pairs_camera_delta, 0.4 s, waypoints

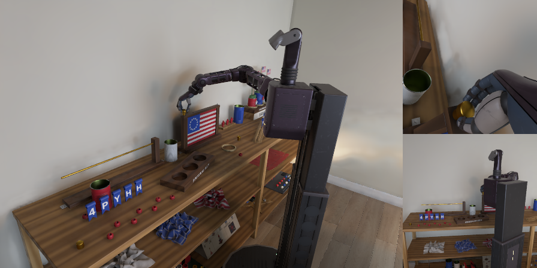R -101 -140 1516, -3 93 37, -100 0 -7, 19, tips 11 24 104, 18 56 105, 4 56 105, -11 51 102, -23 54 92. Base. Camera 701, 3 -93 -37

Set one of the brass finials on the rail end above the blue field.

position x=-2 y=+0 z=-1 rotation rx=-1.6 ry=+42.5 rz=+16.7 grip=-15 thumb thumb_x=+5 thumb_y=+21 thumb_z=-7 index index_x=-1 index_y=-13 index_z=-4 middle middle_x=+0 middle_y=-6 middle_z=-2 ring ring_x=+0 ring_y=+0 ring_z=+0 little little_x=+0 little_y=+0 little_z=+0 | base forward=+0 left=+0 turn_left=+0.0
